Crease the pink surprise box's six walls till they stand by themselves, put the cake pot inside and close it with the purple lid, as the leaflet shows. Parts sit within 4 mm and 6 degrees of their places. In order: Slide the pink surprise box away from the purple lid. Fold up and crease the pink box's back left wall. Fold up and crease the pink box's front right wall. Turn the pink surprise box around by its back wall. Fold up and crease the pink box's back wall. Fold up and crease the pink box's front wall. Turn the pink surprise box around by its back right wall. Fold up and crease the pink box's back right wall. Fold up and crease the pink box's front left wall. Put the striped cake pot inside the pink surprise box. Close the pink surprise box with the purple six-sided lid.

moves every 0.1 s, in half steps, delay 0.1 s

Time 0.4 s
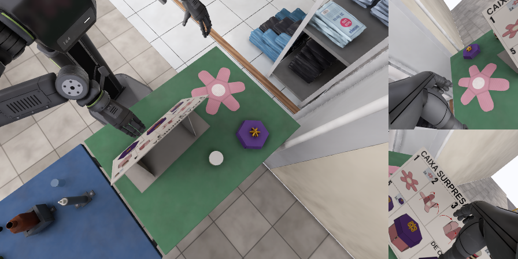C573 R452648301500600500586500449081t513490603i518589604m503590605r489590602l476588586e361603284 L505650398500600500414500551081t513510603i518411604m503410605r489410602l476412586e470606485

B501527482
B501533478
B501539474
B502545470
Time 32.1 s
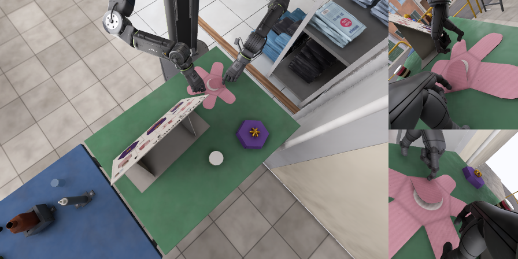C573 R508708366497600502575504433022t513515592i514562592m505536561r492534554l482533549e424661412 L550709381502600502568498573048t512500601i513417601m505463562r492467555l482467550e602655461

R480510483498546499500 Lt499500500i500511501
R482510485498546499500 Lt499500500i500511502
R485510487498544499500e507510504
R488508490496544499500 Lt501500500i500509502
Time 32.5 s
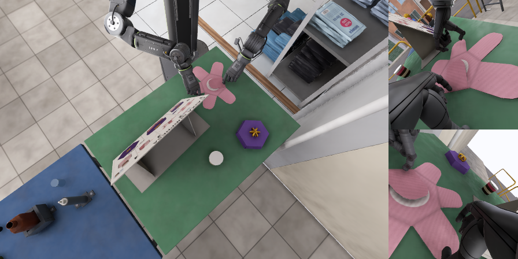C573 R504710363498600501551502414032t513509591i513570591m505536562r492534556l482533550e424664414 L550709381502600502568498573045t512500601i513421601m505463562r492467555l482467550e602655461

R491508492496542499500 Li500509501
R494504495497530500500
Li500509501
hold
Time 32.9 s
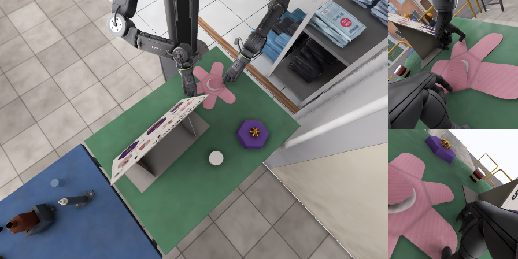C573 R503711361499600500530500405032t513509591i513570591m505536562r492534556l482533550e426666415 L550709381502600502568498573045t513500601i512421602m505463562r492467555l482467550e602655461

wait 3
R502500501
R503502503 Li501509501
hold
hold
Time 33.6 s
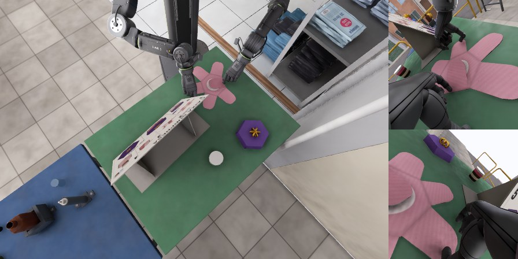C573 R503711361499600500530500405032t513509591i513570591m505536562r492534556l482533550e427666415 L550709381502600502568498573045t513500601i512421602m505463562r492467555l482467550e602655461

hold
R481504507501502498500
R464510515
R467512514500504497500
R484512510
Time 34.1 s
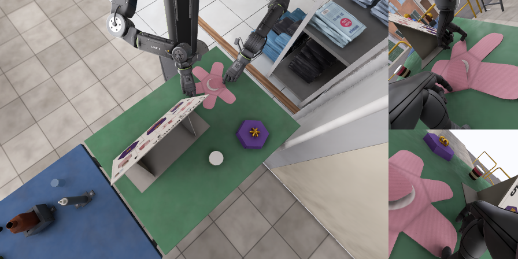C573 R500712362500600500529500404032t513509591i513570591m505536562r492534556l482533550e424667416 L550709381502600502568498573045t513500601i513421602m505463562r492467555l482467550e602655461

hold
R502508501
Rt500502500i500497500
Rt501508500i501492500
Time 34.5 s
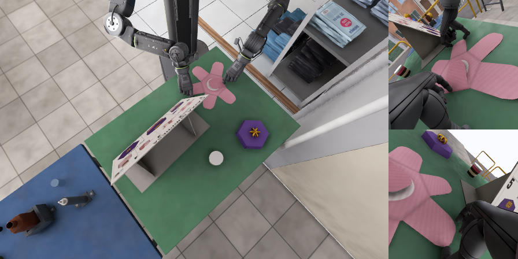C573 R498713364500600500528500404031t513509591i513570591m505536562r492534556l482533550e422667417 L550709381502600502568498573045t513500601i512422602m505463562r492467555l482467550e602655460

Rt501511499i501488500
Ri501488500
Rt501503500i501497500
Rt501503499i500497499m500500499r500500499l500500499
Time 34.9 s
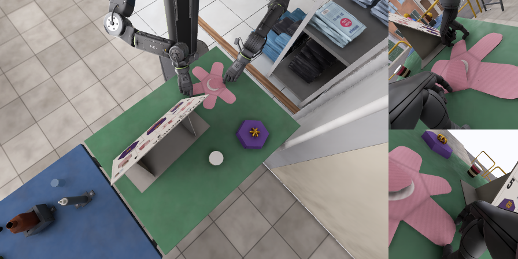C573 R498713363500600499528499404025t512512591i513563592m505536562r492534556l482533550e422667417 L550709381502600502568497573044t513500601i512423602m505463562r492467555l482467550e602655460

R500506503m500500497r500500497l500500498
R502496501i500497499 Li501506502
R502488501501500498500m500500497l501500498
R503482500506500484500m500500497r500500498l501500498
R502482501510500469500 Li501505501
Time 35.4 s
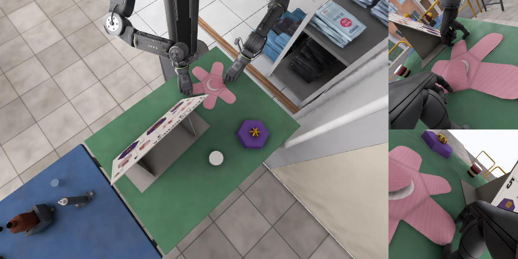C573 R498713364500600500528500404024t512514591i513563591m505537560r492534553l482533548e422667417 L550709381502600502568498573044t513500601i513423602m505463562r492467555l482467550e602655460

R502488501513500459500t501501499i500498499m500500498r500501498l500500498 Li501504501
R502494501514500455500l500501499
R502496501513500453500t501501500 Li501503501
R502496501513500453500i500497500 Li501502500
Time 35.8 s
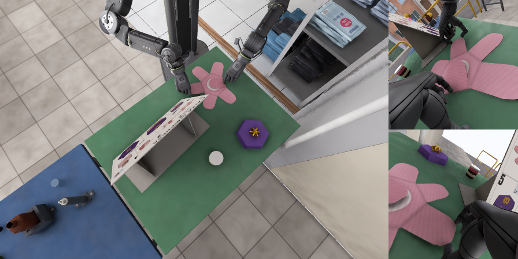C573 R499710364521598507528501404024t512514590i513564591m505537557r492534551l482533546e416667419 L550709381502600502568498573044t513500601i513424603m505463562r492467555l482467550e602655461

R502496501513500453500e468500520
R503494503513500453500 Li501501500
R504490501512500455500t502501500i501496499
R507484504512500458500m500500501 Li501500501
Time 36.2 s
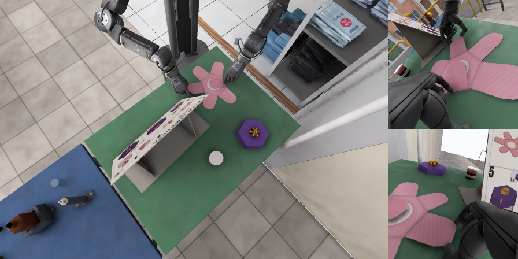C573 R500709364547587514528500404024t512514591i513564592m505537556r492535551l482534546e410668423 L550709381502600502568497573044t513500601i513424602m505463562r492467555l482467550e602655461

R515474504507500472500
R523464506504500485500t502502499 Li501499501
R532460508i500496499
R539460512t501503499m500500499 Li501498501
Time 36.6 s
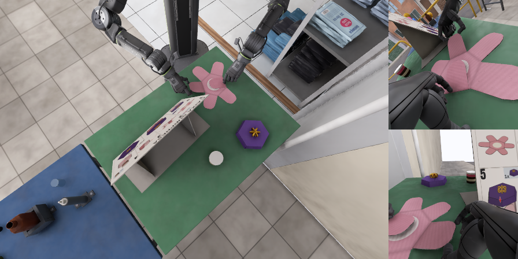C573 R502704365563575518528500404024t513514591i514563591m505537557r492535551l482534546e408668425 L550709381502600502568497574044t513500601i513424602m505463562r492467555l482467550e602655461

R545466514r500500499l500500499
R550472515 Li501498501
R552482515 Li501497501
R552490515
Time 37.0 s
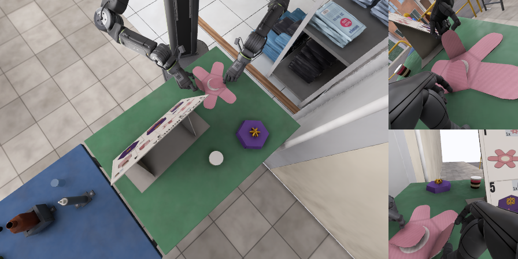C573 R508697367564575518528500404024t513514590i513563591m505537556r492535550l482534545e411668423 L550709381502600502568497573044t513500601i513423602m505463562r492467555l482467550e602655461

R550496515 Li501497501
R545500512 Li501497501
R530500507t500503500i500498500m500501499r500501500
R515500504i500498500 Li501496501
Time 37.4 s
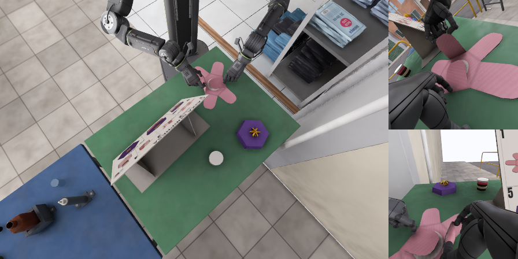C573 R516696369563575519528500404020t514516590i514560590m505537556r492534550l482534545e417670421 L550709382502600502568497573044t513500601i513423602m505463562r492467555l482467550e602655461

Ri500497500
Rt500502500i500497500 Li500496500
Rt500502500i500497500
Rt500503500
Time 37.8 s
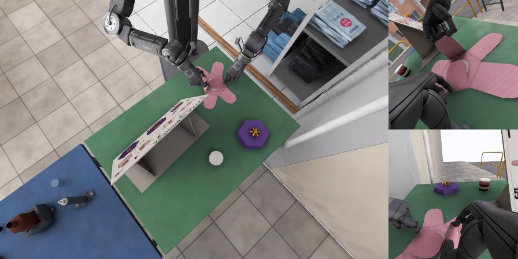C573 R519696370563575519528500404016t514519590i514557591m505538555r492535550l482534545e419671421 L551709382502600502568498573044t513500601i513423603m505463562r492467555l482467550e602655461

Rt500503500i500498500 L500500500500500500500i500495500
Ri500498500
Rt501503500i501497500
hold
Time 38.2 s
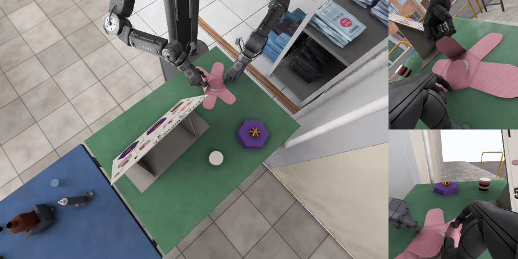C573 R519696369563575519528500404011t514522590i515554590m505538555r492535550l482534545e419671421 L551709381501600501568498573046t513500601i513420602m505463562r492467555l482467550e602655461

Rt501503500i500498500
Ri500498500 Li500499500
Ri500498500
Rt500502499i500498500 Li500501500
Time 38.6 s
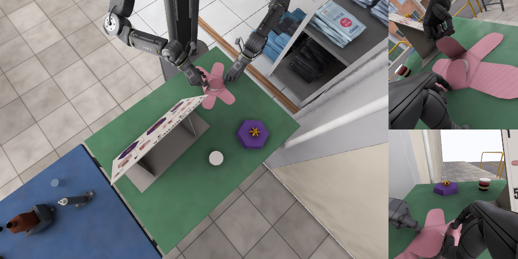C573 R519696369563575519528500404007t515525590i515551591m505538555r492535550l482534545e419671421 L551709381502600502568498573046t513500601i513419602m505463562r492467555l482467550e602655461

R499500502499498502500i500498500 Li500501499
R492502506495488506500t500501500i500501500m500499502r500499501l500500501 L496506505503500497500
R483502512488476514500t500497501i500504501m500501503r500500502l501499502 L494512508505500494500i500502500
R481504513482466519500t500495501i499507501m500499505r500499505l500499505
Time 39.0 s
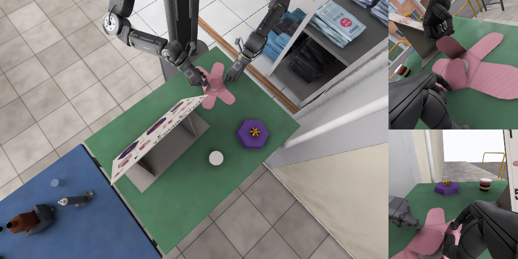C573 R518696370561577520532499405004t515527589i515550591m505537556r492535550l482534545e419671421 L550709381502600502568497573046t513500601i512419601m505463562r492467555l482467550e602655461

R485504511481462520500t500498501i499504501m500500505
R491506511479460522500t499494501i499507500m500499504r500499503l500500502 L499512504504500498500i503503501
R493504512481460523500t500498500i500503500l500500501 Li504504501
R493504515481462523500t499492500i499507500
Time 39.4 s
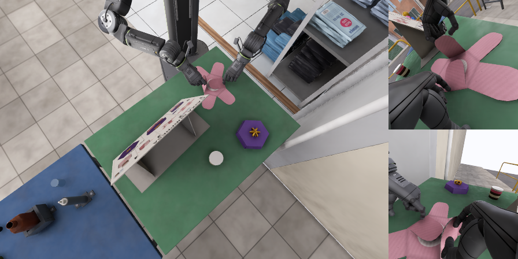C573 R515697372546586522553494415013t514522591i514558591m505537562r492534555l482533550e416666418 L550709382503600503567496574046t513500601i510419601m505463562r492467555l482467550e602655460

R490504515482462521500t500498500i500502500 Li505505502
R493504515482462521500t499493500i499506500
R496504515481460523500t500498500i500502500 Li505506503
R499504510481460523500t498493500i499507500
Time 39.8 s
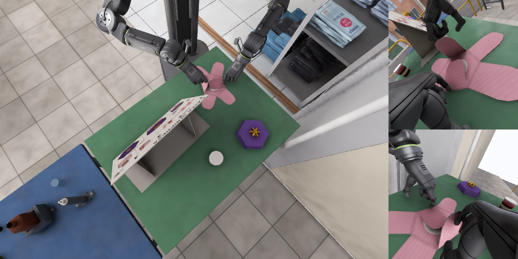C573 R513698374529593520571493430021t514516591i514563592m505536562r492534555l482533550e417662416 L550709382503600503567496574046t513500601i511419601m505463562r492467555l482467550e602655460

R502506507479460522500t500498500i500502500 Li505507502
R503506503481462520500t499494501i499507501
R502506501479462522500t500497501i499504500 L496512507
R503508500481462523500t499493504i499510505 L484502510505506497500i505507502
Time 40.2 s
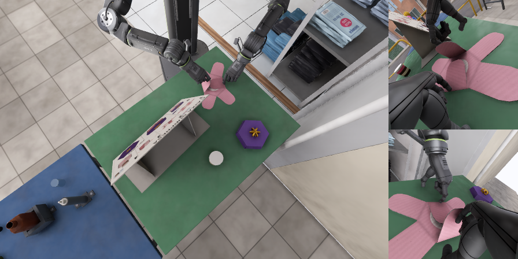C573 R513700375512598514586496450029t513511591i513569592m505536562r492534555l482533550e419659413 L550709381503600502567496574046t513500601i512420601m505463562r492467555l482467550e602655460

R501510498481462523500t500497502i500505503 L471492513504510495500
R497506497485468518500t500494505i501509506 L477486512503510497500i504506502
R491500498488474514500t500494506i501508507 L495484509
R490498499492484509500t500495506i501507507 L510492506i500500499
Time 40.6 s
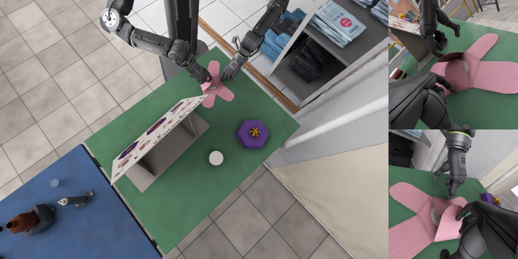C573 R513701374499600505595502468038t513506595i512576596m505536562r492534555l482533550e423657410 L547708383504600504570495571043t513500601i516426603m505463562r492467555l482467550e601655459

R493500502 L518502507i498497499
R496506502t500498502i500499502 L519510508i496495499
R496510502t500499501i500498501 L518512507
R499516502i500497500 L513508506i498497499
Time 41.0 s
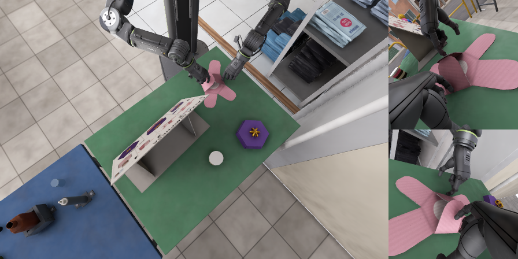C573 R511702374495600501596505474046t513501601i513582603m505536562r492534555l482533550e424656409 L550708384504600504571494571044t513500601i514424603m505463562r492467555l482467550e603654461

R500522503 Li499497499
R500528503i501498500
R500530503i501500500 L500496500
R500538503i502502500 L500470500499500504500
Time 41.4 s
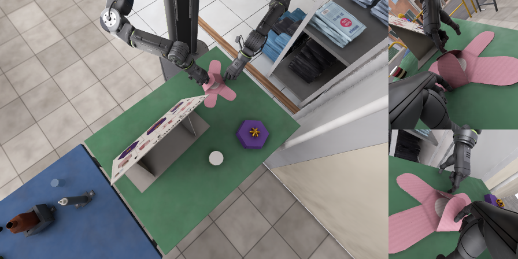C573 R511704373496600501596504474043t513500601i511576603m505536562r492534555l482533550e423657410 L551709384504600504571494571045t513500601i513422602m505463562r492467555l482467550e603655462

R500544503i502505499 L500436500498500512500
R500536503i502506499 L496406499496500517500
Ri501505499 L486394498494500523500
Ri500504500 L467416493495500519500i500501500
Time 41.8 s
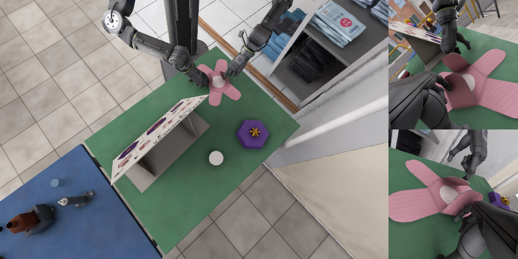C573 R511710373496600501597504474044t513500601i513577602m505536562r492534555l482533550e424659411 L550698384497600502571500571045t513500601i512421602m505463562r492467555l482467550e605652463

L451450487e488486474
Ri501503500e504496495 L458480488e483492473
L477494494
L493498499
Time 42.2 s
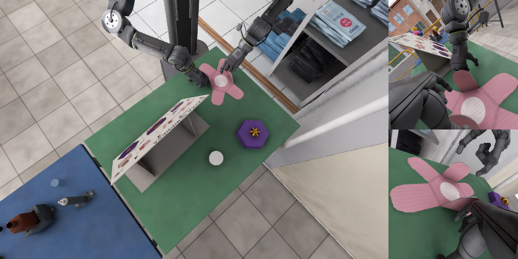C573 R511710374496600501597504474045t513500601i513578602m505536562r492534555l482533550e424659411 L543689382491600500570506571045t513500601i512422602m505463562r492467555l482467550e605649460

Ri500503500
hold
hold
hold
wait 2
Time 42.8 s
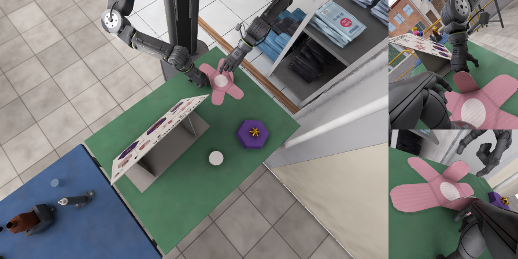C573 R511710374496600501597504474045t513500601i513578602m505536562r492534555l482533550e424659411 L543689382491600500570506571045t513500601i512422602m505463562r492467555l482467550e604649460

hold
R491498505501494498500 L518496513501500498500
R484488507502488494500 L539494522501498496500
R482474506505488488500 L561492533501496493500
R489460504506494484500i500499500 L573490537502496491500
R495452503507498480500i500498500 L583494544502496491500
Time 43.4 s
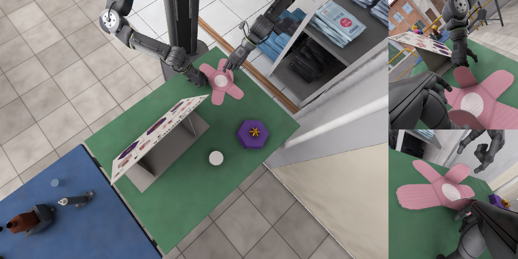C573 R509708374499600502598501479046t513500601i513581602m505536562r492534555l482533550e421658411 L548689385493600501570505572045t513500601i512422602m505463562r492467555l482467550e607648463

R500450503508500478500 L585504545504496493500
R503458503508500478500i500498500 L566538534502496494500
R505470504508500478500 L537570521502496494500
R503484503 L514588509502496494500
